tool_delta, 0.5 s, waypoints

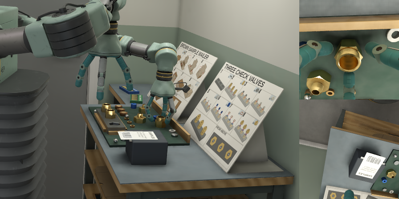R -103 316 1316, 0 100 0, 0 0 100, 142, tips 0 -82 147, 71 41 147, -71 41 147. L 81 530 1786, 0 100 0, 69 0 -73, 50, tips 0 33 146, 29 -17 147, -28 -16 146. Base. Camera 572, 2 25 97, 100 -7 0

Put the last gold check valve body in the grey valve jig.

R500500500500500500500 L500500506500500501494t500496500i495503500m504502500 B500500500
